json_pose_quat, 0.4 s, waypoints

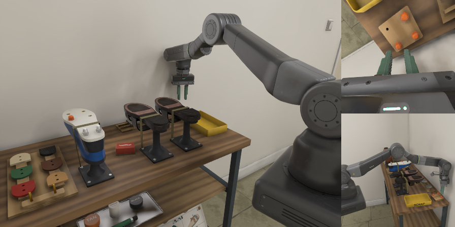R 758 -286 81, 0 0 -100, 60 80 0, 24. Base. Camera 7 589 452, 64 -67 -37, -72 -69 1
{"arm": {"position": [0.758, -0.286, 0.081], "rotation": [0.002, -0.318, -0.948, 0.002], "gripper": 0.024}, "base": [0.000, 0.000, 0.000]}

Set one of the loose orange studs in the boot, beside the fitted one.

{"arm": {"position": [0.758, -0.285, 0.038], "rotation": [0.001, -0.332, -0.943, 0.000]}}
